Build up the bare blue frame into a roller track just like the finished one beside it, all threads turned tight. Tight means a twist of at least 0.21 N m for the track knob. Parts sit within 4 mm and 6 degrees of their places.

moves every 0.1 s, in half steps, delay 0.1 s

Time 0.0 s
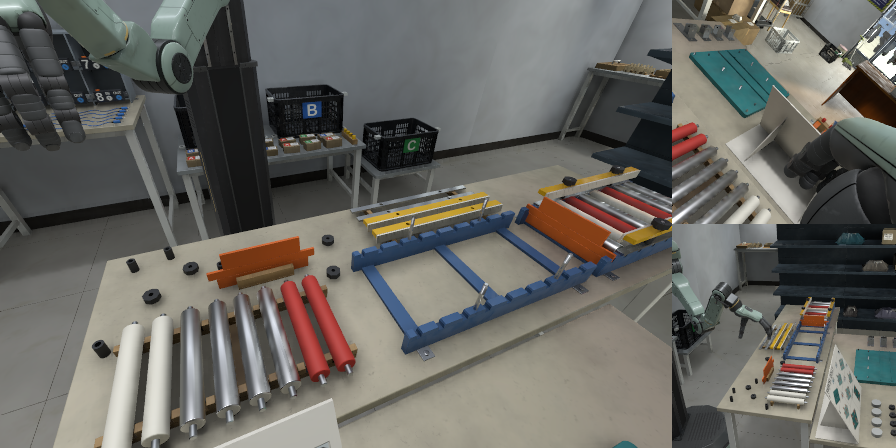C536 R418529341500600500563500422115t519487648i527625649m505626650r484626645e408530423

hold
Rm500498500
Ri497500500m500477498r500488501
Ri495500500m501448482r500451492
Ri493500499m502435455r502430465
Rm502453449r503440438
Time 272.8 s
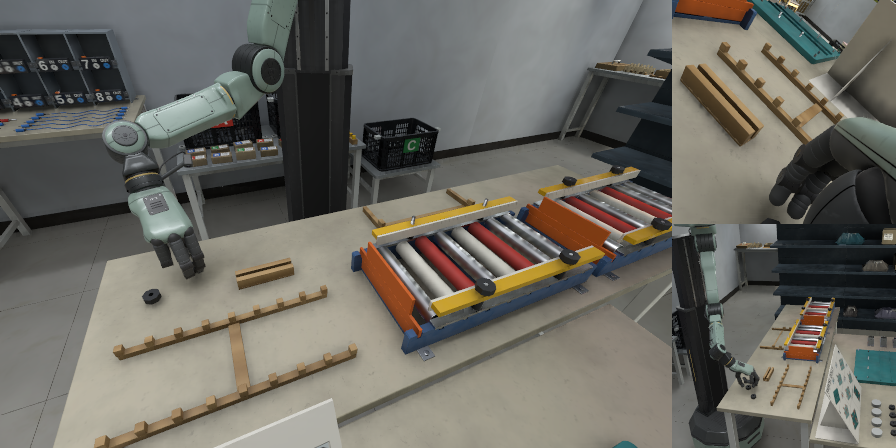C536 R422615368503600497562496422041t519526648i531586650m508586650r486548580e452534453

R500514500
R500508500
hold
hold
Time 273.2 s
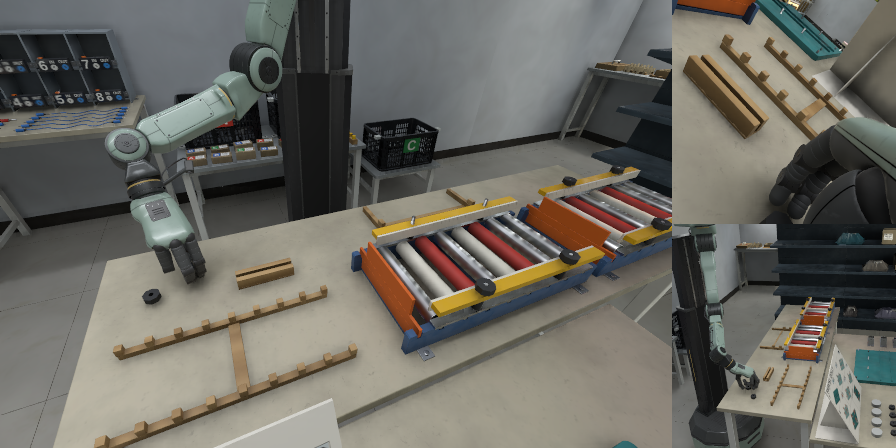C536 R422618368503600497562496422041t519526648i531586650m508586650r486548580e451533451

hold
Rt500502500i500497500m500497500
Rt500504500i500496500m500495500
Ri500496500m500495500
Rt500503500i500496500m500495500
Rt500503500i500496500m500495500
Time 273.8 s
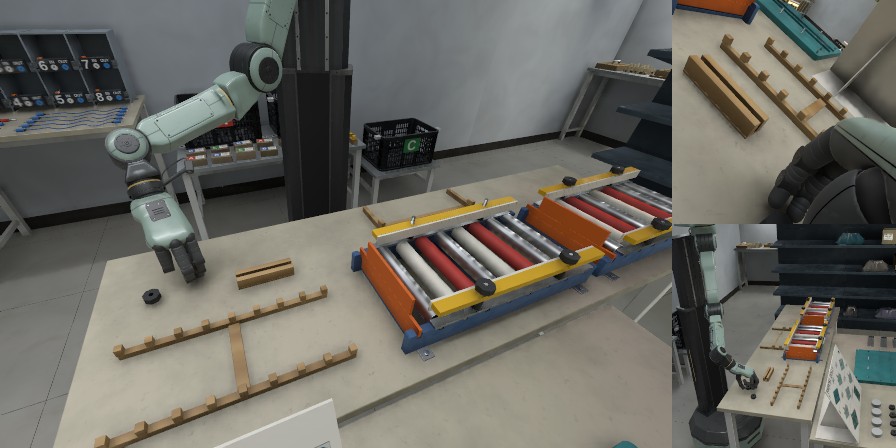C536 R422618368503600497562496422034t519529648i531582650m508582650r486548580e451533451

Ri500496500m500495500
Rt500503500i500496500m500495500
Rt500503500i500496500m500495500
Rt500499500i500495500m501500500
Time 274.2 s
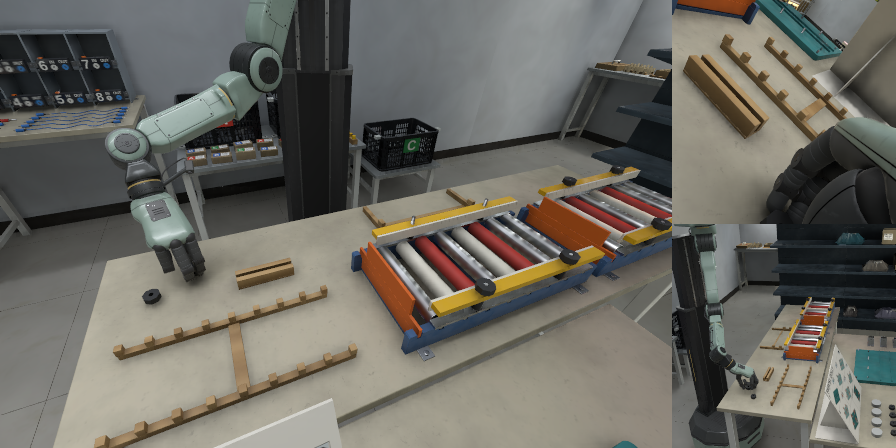C536 R422618368503600497562496422027t519531648i531578650m508577650r486548580e451533451

Rt500500501i499500500m500499499
Rt501506499i499499499m500497498r500500499
Rt501513497i499497499m499494498r500500496
R500496500t501512497
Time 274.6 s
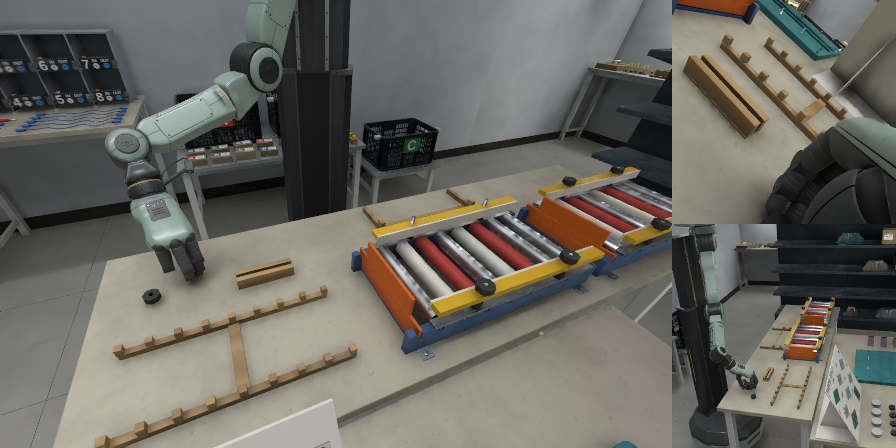C536 R422618368503600497562496422026t519531649i530576650m508575649r486548580e451533451

R500490500i500495499r500500496
R500482500i499493498m500494498r500500497
R500478500t500510498r500500497
R516472502500498500500r500501497
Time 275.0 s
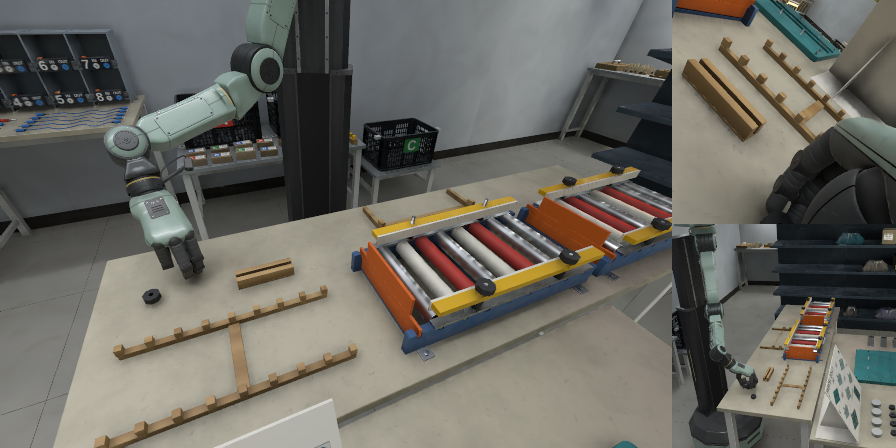C536 R422616368503600497562496422023t520533648i531576650m508575650r486548575e451534452

R543464506t500511497r500501497
R575462511500496500500t500513497m500494498r500501497
R606464516500494500500t501514496r500501497
R625466520500492500500t501515496i499493498m500493497r500501497
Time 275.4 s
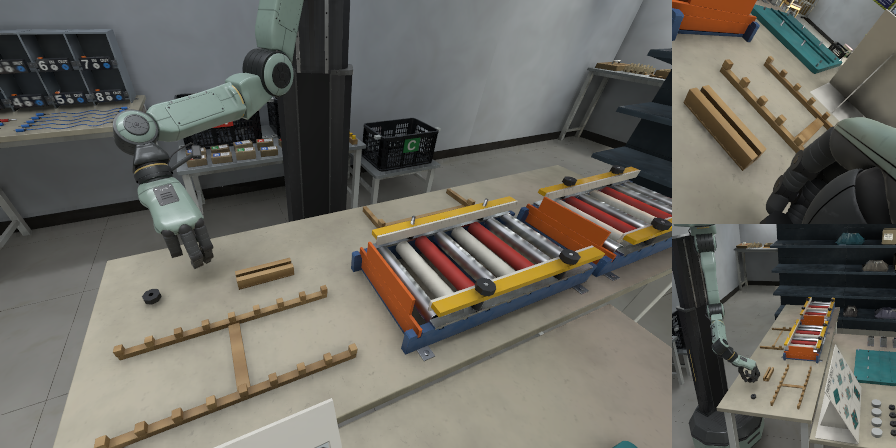C536 R431608369502600497564496423023t519533648i530575650m508574650r486549571e458537458

R631468521500492498500r500501498
R631470519500492498500r500502498
R629470519500492498500
R629470519502492498500
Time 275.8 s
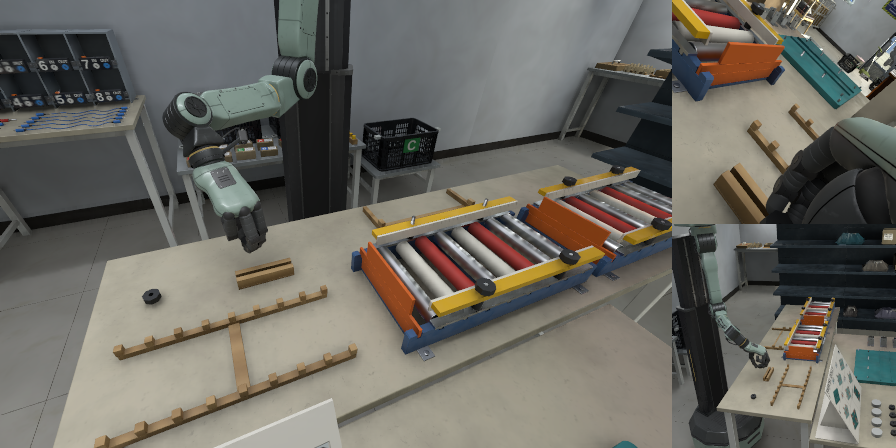C536 R458601373502600497568496427022t520533648i530576650m508574650r486551568e472542470

R629470519500492498500
R629472519500492498500
R631472519500492496500
R631470519500492496500
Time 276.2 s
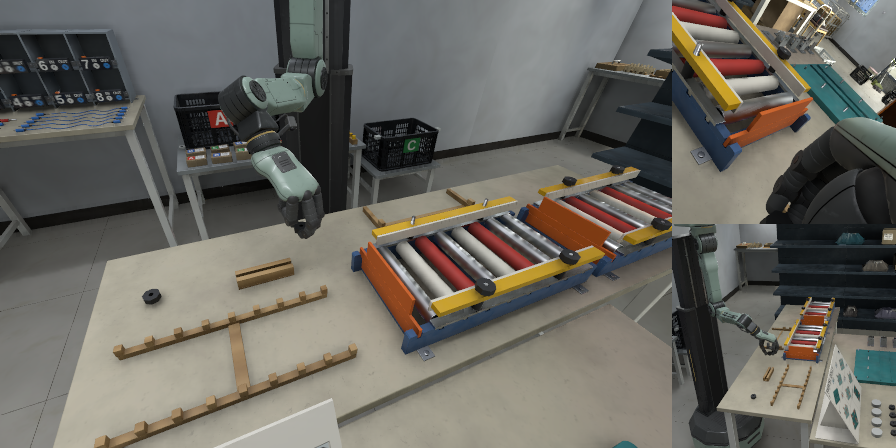C536 R486595378502600497572497431022t520533648i530576650m508574649r486552567e478543481

R629472519500492496500
R630474517500492498500
R631478519500492498500
R627482520500492496500
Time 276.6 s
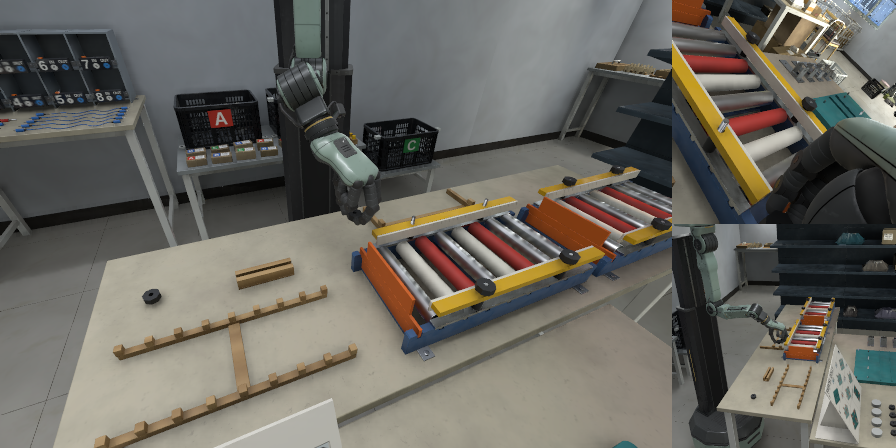C536 R514589382502600497576497435022t520533648i530576650m508574649r486552567e479543484

R618488518500492496500
R598496512
R567508507500496498500
R537514504
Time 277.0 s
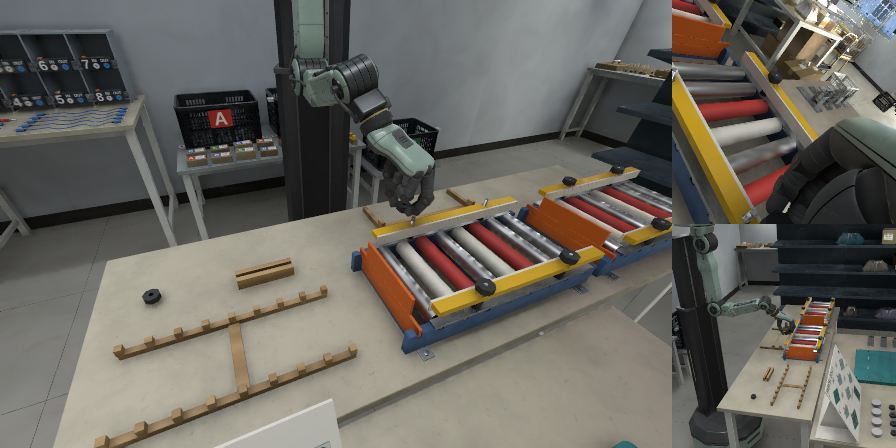C536 R539586386502600497579497439022t520533648i530576650m508574649r486552567e480543481

R514508503t500514497m499493498
hold
hold
hold
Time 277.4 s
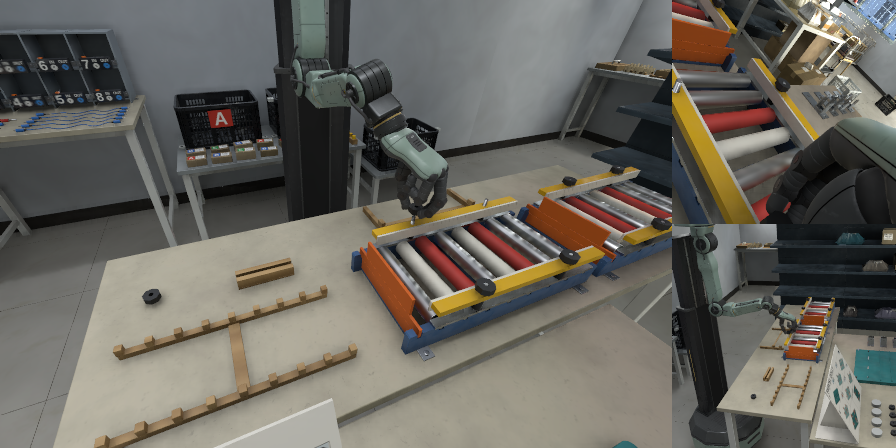C536 R544588387503600497580496439023t519533648i530575650m508574650r486552567e481543481

R500504500
R500508498500498498500
R500510498
R500508500
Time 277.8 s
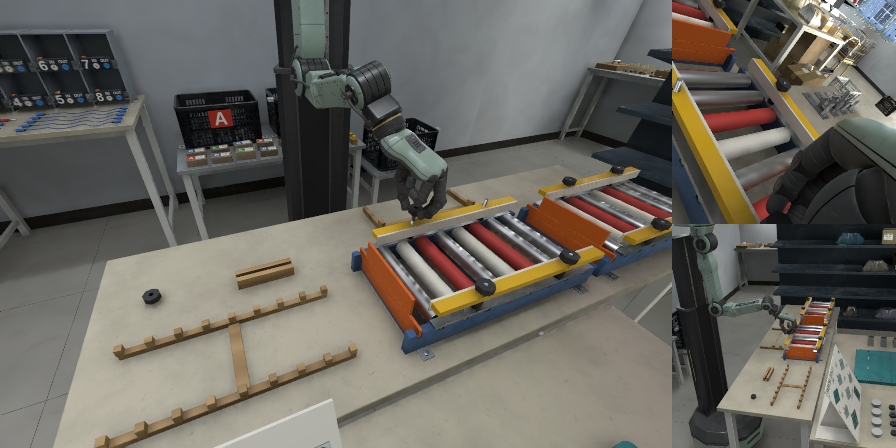C536 R544589387504600497580496440023t519533649i530575650m508574650r486552567e481543481

R500508500
R500510500
R500512500
R500512500
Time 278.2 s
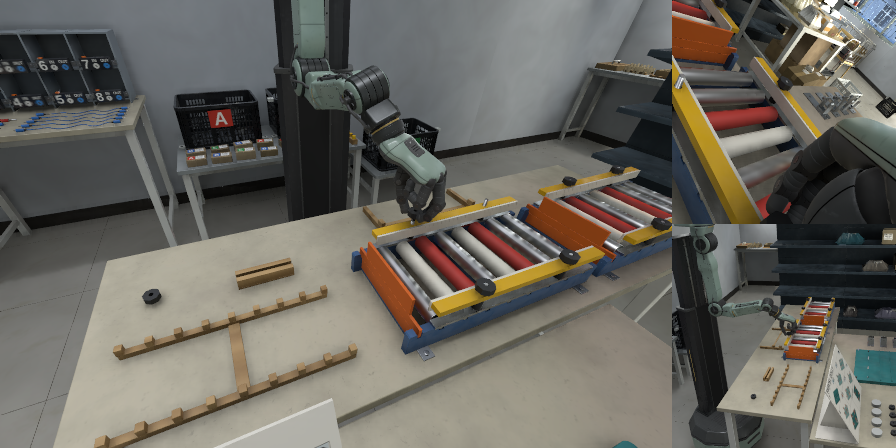C536 R544590386504600497580495440023t519533649i530575650m508574650r486552567e481543481

R500510500
R500508500
R500506500
hold
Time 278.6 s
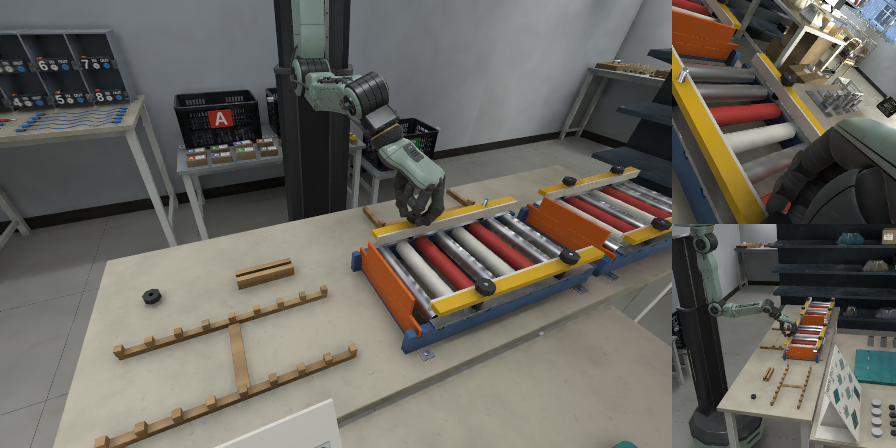C536 R544593386504600497580495440022t519533649i530575650m508574650r486552567e481543481

hold
Rt500508498i500497499m500497498
R500504500t500501500i500501500m500499500
Rt500499500m500501500
hold
Rt500499500i500501500m500501500
Rt500499500m500502500
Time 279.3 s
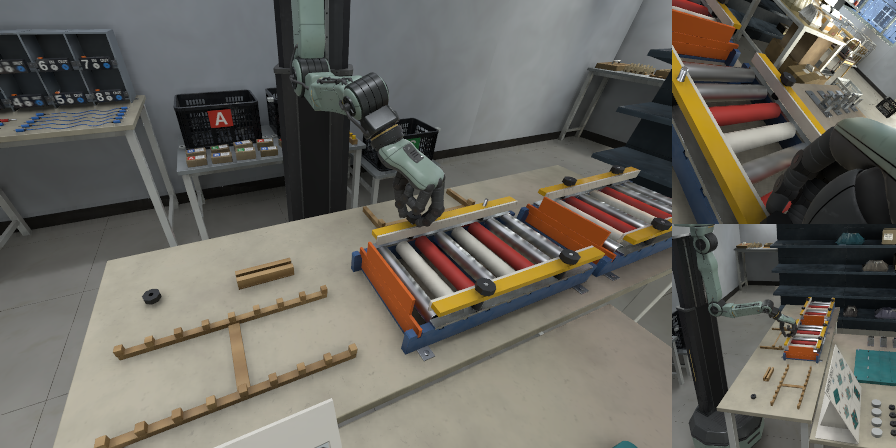C536 R544593386504600497580495440026t519531649i530576650m508575650r486552567e481543481

Rt500496500i500505500m500506500r500500501
Rt501496500i500505500m500508500r500498505
Rt501498500m500506500r500498506
Rt501501500r500499506
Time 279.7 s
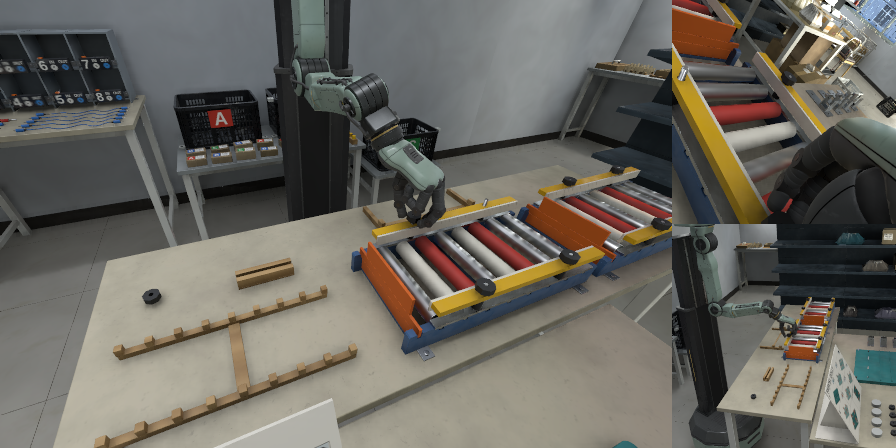C536 R544593386504600497580495440033t519528649i530580650m508580650r486552568e481543481

Rt500503500r500499507
Rt500502500r500499506
R502500484500500504500r500498505
R506498457505500508500
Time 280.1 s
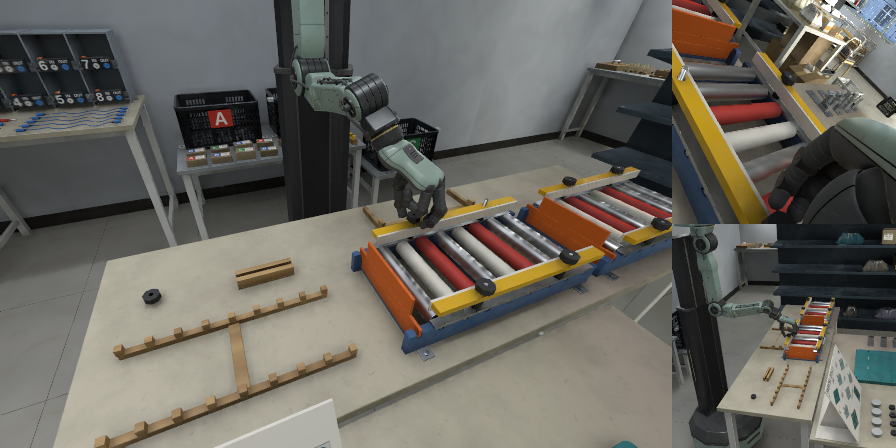C536 R544593386504600497580495440034t520529649i530582650m508583650r487549577e481543481

R512496463505500506500
R522496498502500502500t500504499
R529498529t500508499
R536498543t504511499
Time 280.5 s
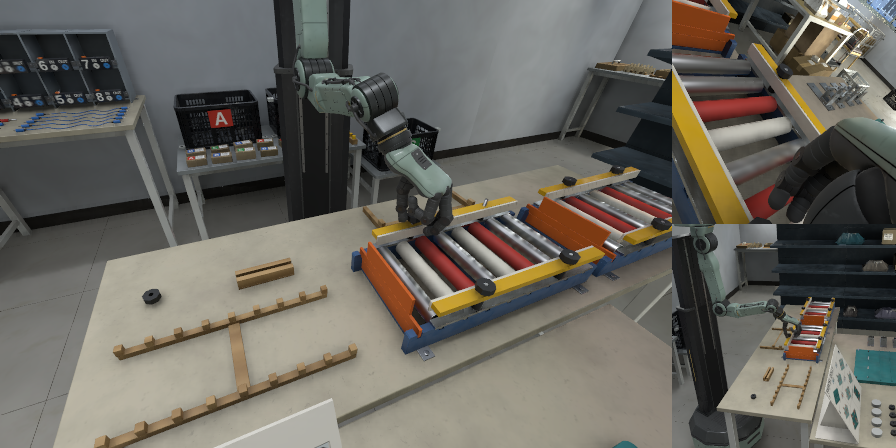C536 R545593382500600500580500440042t516521649i530582650m508583650r486548580e484543474

R521498552t509515499
R484498560500500500500t509517498
R456500539t504508499
R450500487t500498500
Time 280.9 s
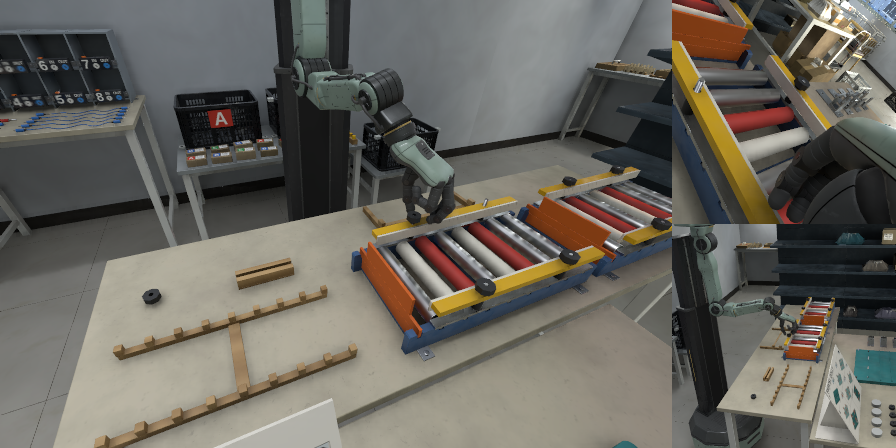C536 R547593393500600500580500440030t520533648i530582650m508583650r486548580e480543483

R453500448t498495501m500497499
R448504437m499489497
R474504442m499487497
R526504455i498489499m500496499
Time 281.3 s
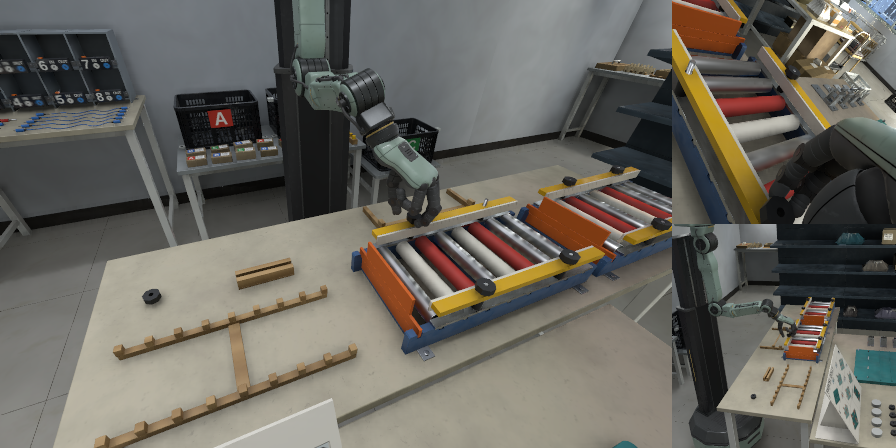C536 R539593386501600500581499441038t520531648i533592651m508585650r486548580e481543480

R556498480i499493499m500500501
R552498515i500499500m500502501
R538500538i500501500
R535500545
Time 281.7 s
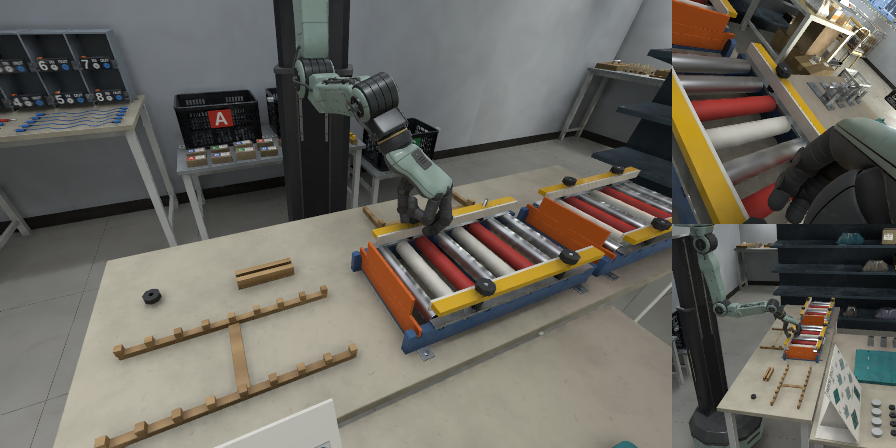C536 R545593381499600500580501440035t514527649i530580650m508582650r486548580e484542474

R517500553t513509500
R484502564t513515499
R458502540t505508499
R452500487t499501500
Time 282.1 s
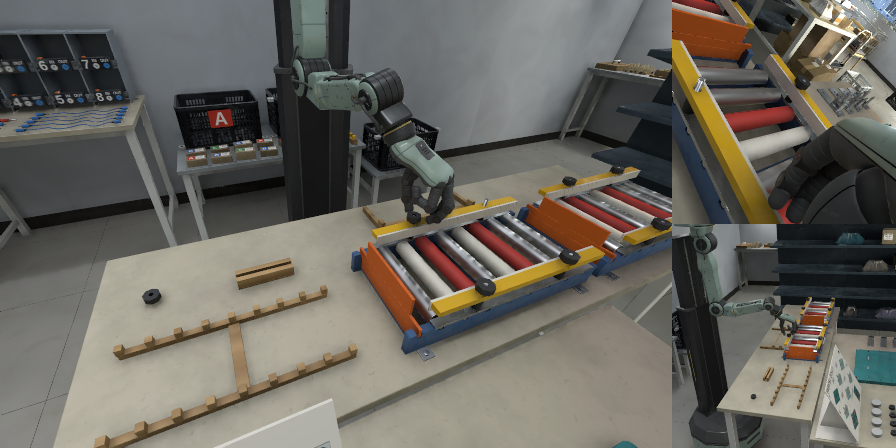C536 R547593393499600500580500441034t521530649i531582650m508582650r486548580e480543482

R451500449
R445502433t497498500m498490497
R472504440m498487496
R524504453t499499500i498489498m500495498
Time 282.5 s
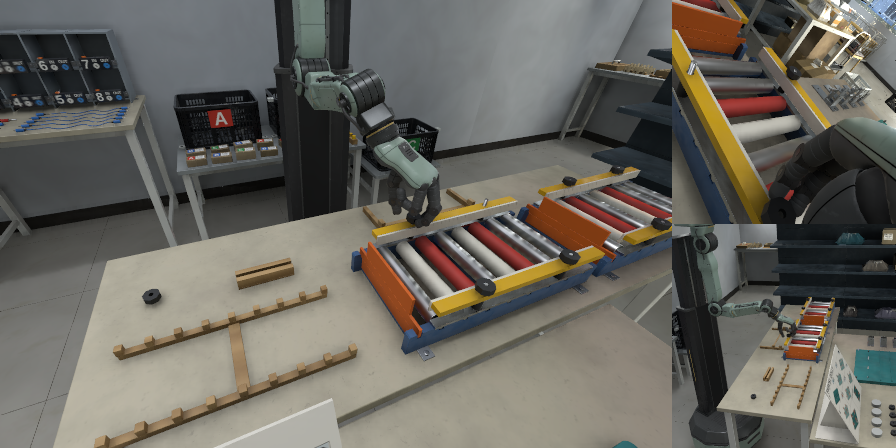C536 R539593386501600500581499441038t520531648i533592651m508585651r486548580e481543480

R556500480i499493499m500500501
R552498515i500499500m500502501
R538500538i500501501m500502501
R535500545t507504500
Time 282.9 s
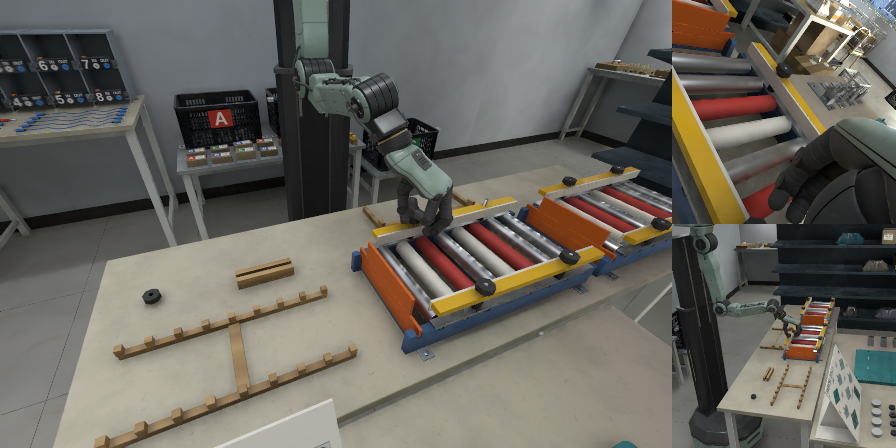C536 R545593381499600500580501440035t513527648i531581649m508582650r486548580e484542474

R517500553t513510500i500501500
R484500564t513516500
R458500538
R450500487t499501500
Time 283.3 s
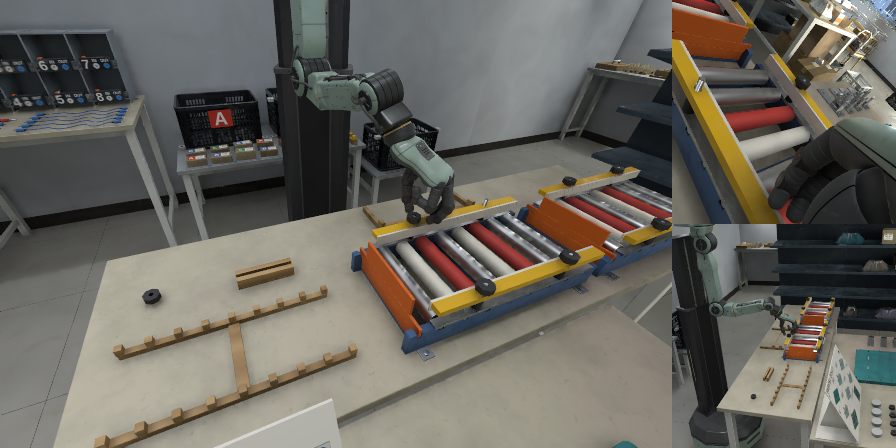C536 R547593393500600500580500441033t521530649i531582650m508582650r486548580e480543482

R451500449t497497500
R445504435m498490498
R472504440m498487497
R526504455i498489499m500495499
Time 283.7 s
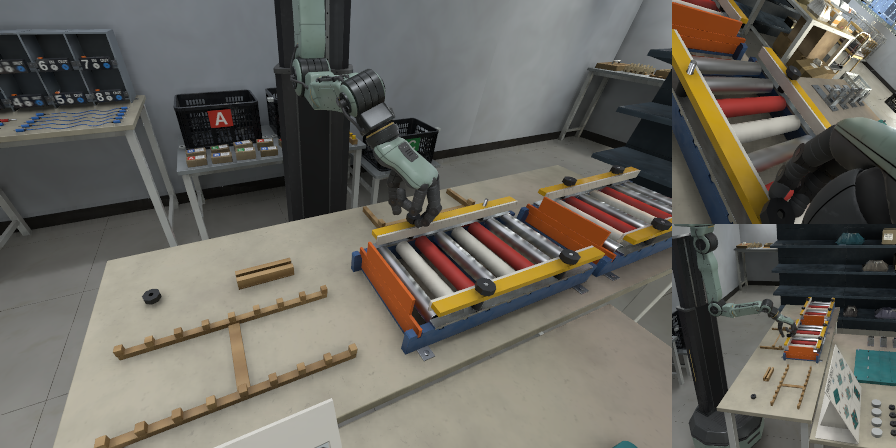C536 R539593386501600500581499441039t520530649i533592651m508585651r486548580e481543480

R556498480i499493499m501500500
R550498515i500499500m501502500
R538500536i500501500m500502500
R535500545t506504500
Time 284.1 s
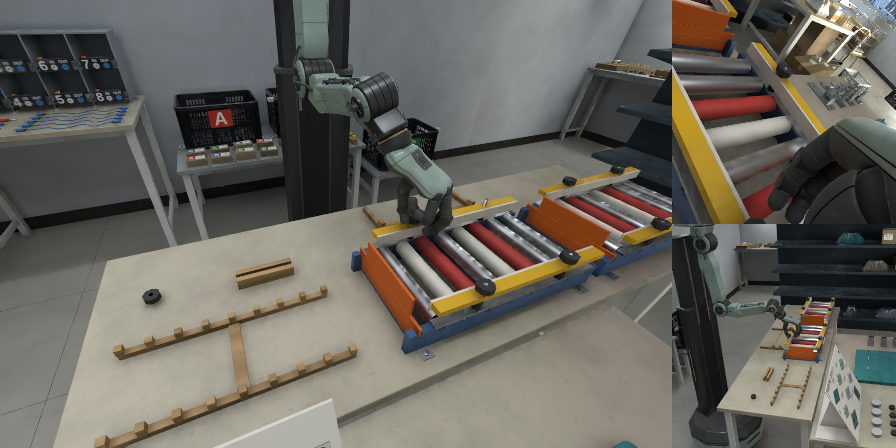C536 R545593381499600500580501440036t514526649i531581650m509581650r486548580e484542474

R517500553t512511500
R484500562t511516499
R458502538t504508499
R450500487t499500500
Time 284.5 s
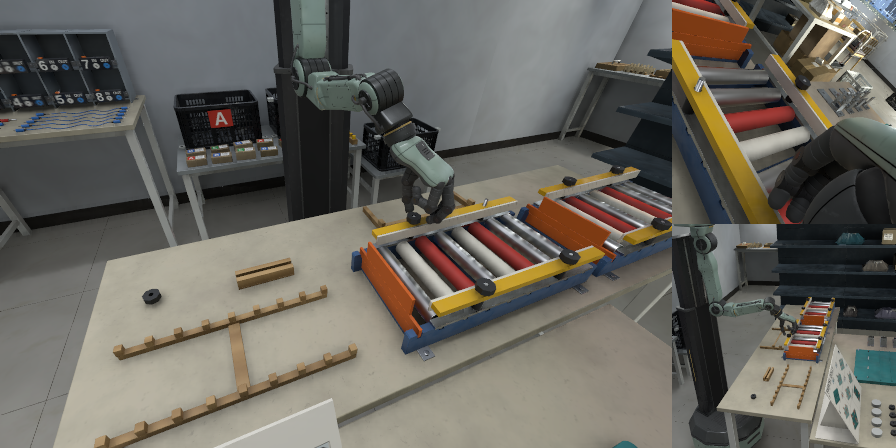C536 R548593393500600500580500441033t521530649i531582650m508582650r486548580e480543482

R451500449
R445504433m498491498
R472504440t499498500m498487497
R524504455t499499500i497490499m499496499
